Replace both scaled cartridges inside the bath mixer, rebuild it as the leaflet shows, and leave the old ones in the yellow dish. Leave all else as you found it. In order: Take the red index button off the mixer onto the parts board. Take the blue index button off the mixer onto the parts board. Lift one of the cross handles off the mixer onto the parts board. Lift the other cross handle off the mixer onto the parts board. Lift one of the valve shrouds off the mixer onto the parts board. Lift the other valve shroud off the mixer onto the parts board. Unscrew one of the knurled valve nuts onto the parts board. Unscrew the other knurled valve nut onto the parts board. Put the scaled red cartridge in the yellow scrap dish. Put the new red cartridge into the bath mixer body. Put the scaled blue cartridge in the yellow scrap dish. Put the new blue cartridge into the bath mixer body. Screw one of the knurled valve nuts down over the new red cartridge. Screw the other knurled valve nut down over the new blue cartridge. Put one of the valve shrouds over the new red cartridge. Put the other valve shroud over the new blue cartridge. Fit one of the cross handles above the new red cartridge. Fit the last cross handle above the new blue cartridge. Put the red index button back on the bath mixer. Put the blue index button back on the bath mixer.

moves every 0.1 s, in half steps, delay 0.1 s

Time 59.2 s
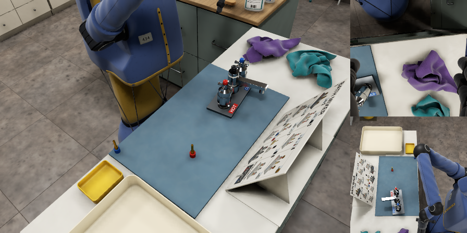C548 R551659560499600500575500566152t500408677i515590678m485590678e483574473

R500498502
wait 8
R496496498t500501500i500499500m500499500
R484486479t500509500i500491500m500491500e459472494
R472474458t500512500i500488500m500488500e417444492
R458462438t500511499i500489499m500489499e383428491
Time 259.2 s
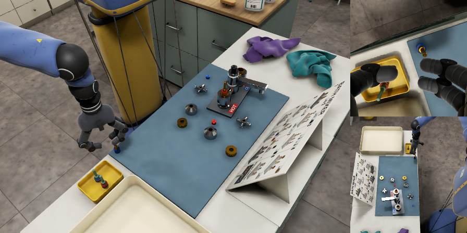C548 R429697400500600500588500547030t500473659i515525660m485525660e328572412

R513494533502510500500
Re507486493
R503496506
R500498502500500500500e502492500
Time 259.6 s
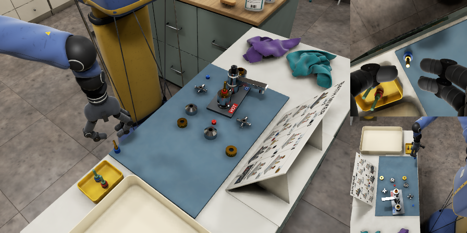C548 R431696407500600500592500540030t500473659i515526660m485525660e331571411

hold
hold
R502524500
R501552494
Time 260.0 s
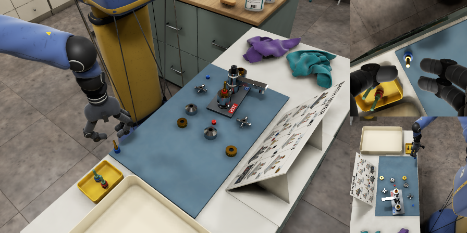C548 R431696407500600501592500540030t500473659i515526660m485525660e331570410

R502568496
R500568500
R498552504
R498532504e506510497
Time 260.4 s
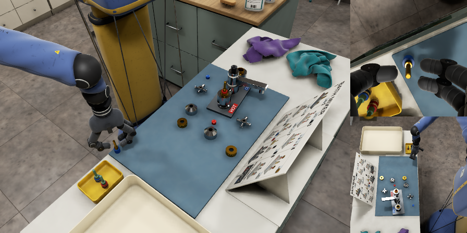C548 R432710405499600501592500540030t500473659i515526660m485525660e336575408

R498514504e502502500
hold
hold
hold
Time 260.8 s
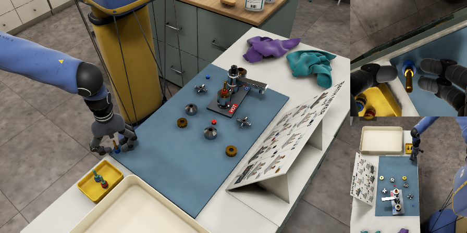C548 R431715406500600501592500540030t500473659i515526660m485525660e337576407

Rt500506500i500496500m500495500
Rt500507500i500495500
Ri500495500m500495500
Rt500503500i500495500m500495500
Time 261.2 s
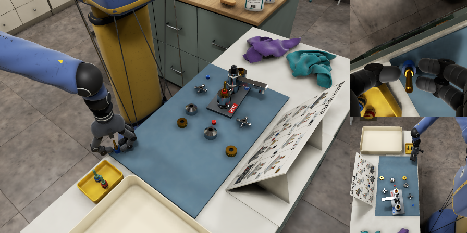C548 R431715406500600501592500540021t500478659i515522660m485521660e337576408

Rt500502500i500495500m500495500
Rt500502500i500495500m500495500
Rt500503500i500495500m500495500
Rt500504500i500495500m500495500
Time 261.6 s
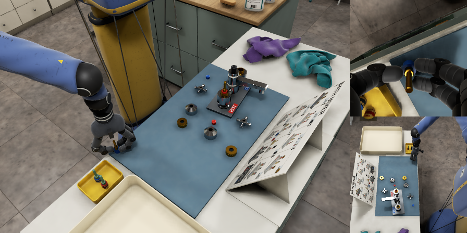C548 R431715406500600501592500540013t500481659i515516660m485516660e337576408

Rt500504500i500495500m500495500
Rt500499500i500500499m500495500
Ri500500499m500494499
Rt500502498i500498498m500498498
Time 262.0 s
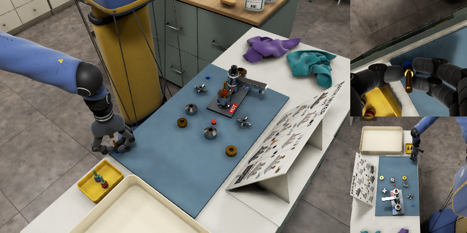C548 R431715406500600501592500540009t500481660i515514661m485512661e337576408

Rt500505498i500496499
Rm500499498
Rt500505498i500495498
R505494506498498500500
